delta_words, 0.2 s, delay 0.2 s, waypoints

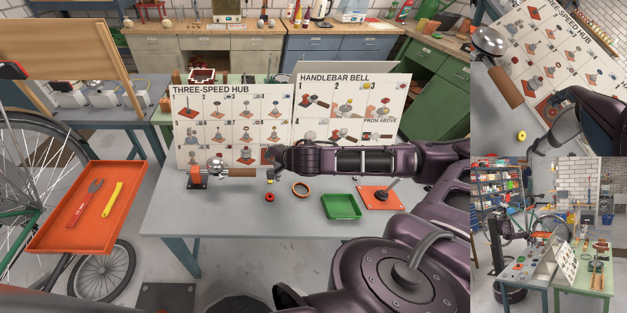R 121 461 385, 0 99 15, -25 -15 96, 76, tips 13 -6 105, 20 83 106, 5 83 106, -9 34 52, -18 33 47. Base. Head -27 47. Camera 553, 0 73 68, 100 0 0

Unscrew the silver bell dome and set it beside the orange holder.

R left 101 up 53 away 1 tipaway 7 cw 2 tipleft 2 open 2t500499500i500501499m500501500r500500503l501500502 B500500500 E501500
